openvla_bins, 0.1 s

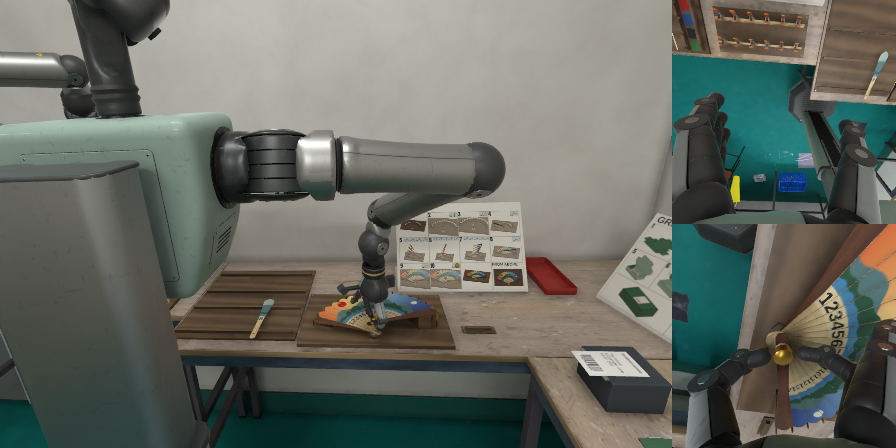R 102 264 1001, 4 92 38, -30 -35 89, 26, tips 0 -23 129, 23 100 132, 0 21 131, -23 100 132. L -647 -97 1021, 5 94 32, 99 -2 -11, 126, tips 0 76 145, 23 -74 147, 0 -74 147, -23 -74 147. Base. Camera 632, -5 -94 -33

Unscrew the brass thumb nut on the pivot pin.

128 128 128 128 128 128 34 128 128 128 128 128 128 128 127 128 128 128 128 128 128 128 128 128 128 255 128 128 128 128 128 128 128 128 128 128 128 128 128 128 128
